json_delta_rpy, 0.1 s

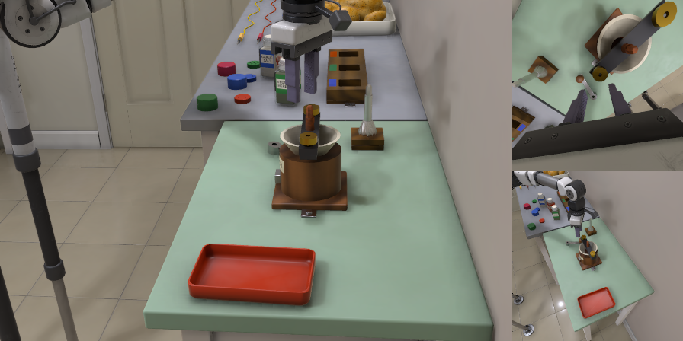R 733 -193 152, -2 1 -100, -64 -77 0, 40. Camera 637 -1213 512, 1 90 -44, 100 -4 -5

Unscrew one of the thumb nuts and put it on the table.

{"arm": {"position": {"x": 4.2, "y": -7.7, "z": -6.4}, "rotation": {"roll": 0.0, "pitch": -0.5, "yaw": -1.2}}}
